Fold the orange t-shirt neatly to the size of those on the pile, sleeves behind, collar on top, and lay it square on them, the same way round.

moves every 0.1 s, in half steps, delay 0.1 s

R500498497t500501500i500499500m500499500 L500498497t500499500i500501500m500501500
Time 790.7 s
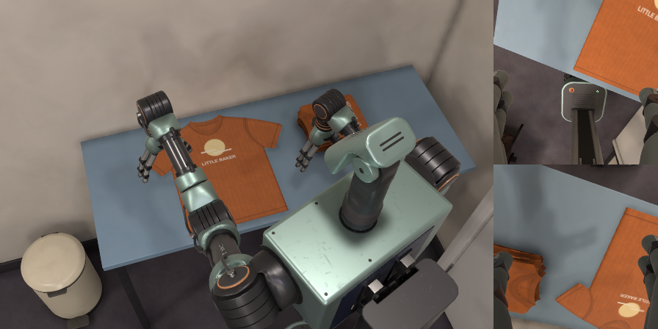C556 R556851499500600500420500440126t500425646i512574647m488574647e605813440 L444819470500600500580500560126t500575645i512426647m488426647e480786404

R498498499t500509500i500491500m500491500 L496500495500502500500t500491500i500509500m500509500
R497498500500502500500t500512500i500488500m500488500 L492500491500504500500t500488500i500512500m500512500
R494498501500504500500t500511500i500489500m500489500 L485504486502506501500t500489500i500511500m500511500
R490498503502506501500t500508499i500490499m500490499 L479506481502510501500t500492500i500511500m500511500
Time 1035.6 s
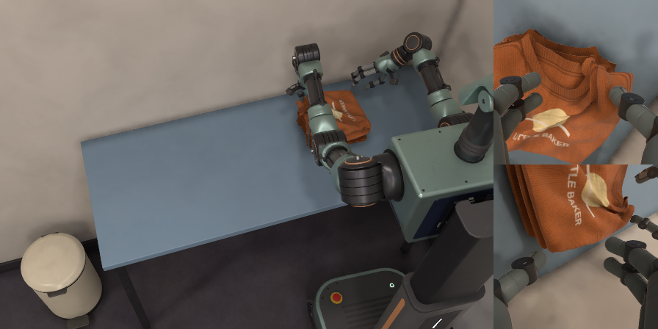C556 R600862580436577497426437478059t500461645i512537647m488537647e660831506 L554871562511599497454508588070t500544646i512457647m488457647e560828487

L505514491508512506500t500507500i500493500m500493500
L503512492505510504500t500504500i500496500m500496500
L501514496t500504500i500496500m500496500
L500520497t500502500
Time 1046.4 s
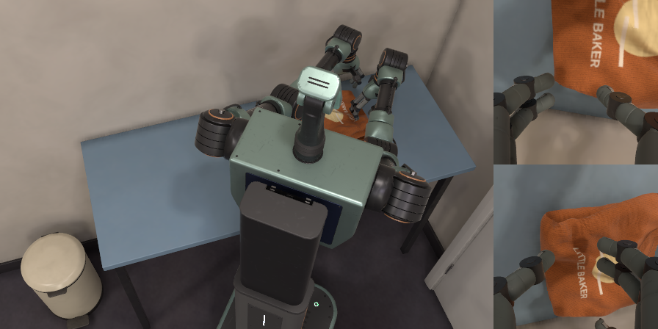C556 R599865550479597493408477469043t500470645i512529647m488529647e592826479 L587865581514599504406514468042t500530646i512471646m488471647e530811515

R504498495 B499509492
hold
hold
hold
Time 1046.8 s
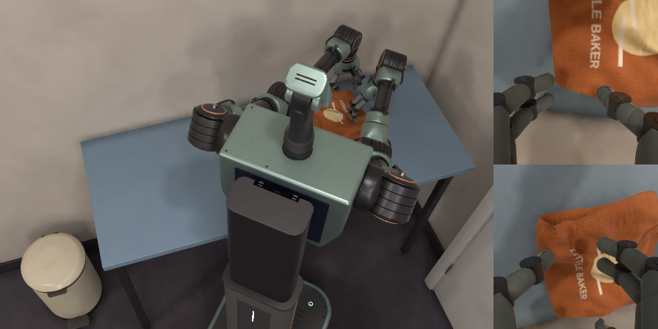C556 R598865549478597493407477472043t500470645i512529647m488529647e589826478 L587865580514599504405514471042t500530646i512471646m488471647e528811517

hold
hold
R497502498 L495502496
R498508499t500501500i500498500m500499500 L497506498t500499500m500501500
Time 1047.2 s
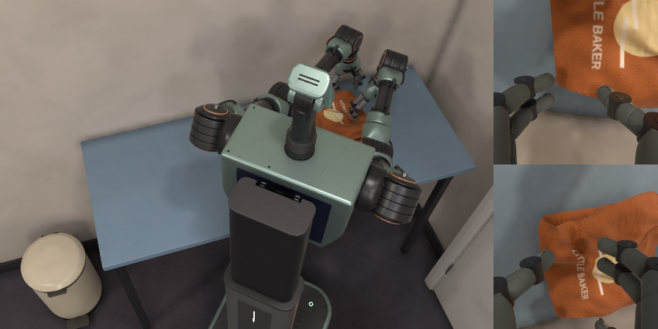C556 R599865549478597493407477472043t500470645i512529647m488529647e589826478 L588865580513599504405514471042t500530646i512471646m488471647e528811517

R498514499i500499500 L498514499i500501500
R497518500 L498518499i500499500
R494524501502500501500i500499500m500499500 L497524498500500497500t500496499i500502500m500503499
R493528502 L497528498t500499500i500499500m500501500
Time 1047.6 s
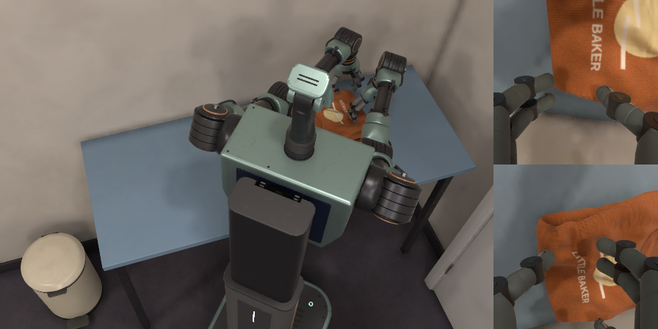C556 R598868550478597493407477472041t500471645i512528647m488529647e589826478 L587868581513599504405514471041t500530646i512471646m488471647e528811517

R494528501502502501500t500504499i500496499m500497499 L495530496t500496499i500502500m500503500
R494526501t500501500i500499500m500499500 L497526498t500501500m500501500
R497522500t500503499i500497499m500497499 L497522498498500499500t500497500i500502500m500502500
R497518500502500501500t500500501i500501500m500500501 L496518499t500501500m500499500
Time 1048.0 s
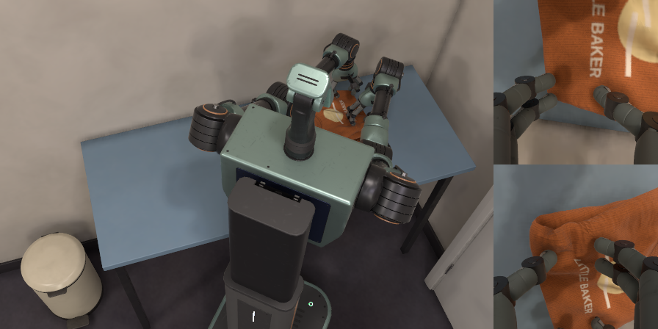C556 R597874551477597494407477472037t500473645i512526647m488527646e589827477 L587875581515599503405515471037t500527645i512472646m488474646e527811518

R497514500 L496514499
R496512499t500499501m500501500 L497510498m500499500
R497508498 L498506496
R497508498t500498500 L498506496t500502501
